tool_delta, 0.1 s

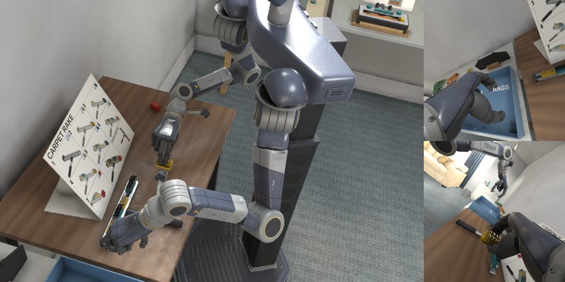R -50 1104 1041, -14 87 -48, -22 -50 -84, 17, tips 15 31 124, 24 64 125, 6 64 125, -10 43 56, -22 42 51. L -120 1029 658, 0 100 0, 99 0 12, 58, tips 15 -10 124, 24 -83 125, 6 -83 125, -10 -40 66, -21 -39 60. Base. Camera 1238, 7 69 72, 100 -10 0

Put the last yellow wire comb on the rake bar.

R493509497490495513485t501513496i499493498m500494497r500499500l501500500 L500500500500500500501t500500500m500500500r500500500l500500500 B500500500
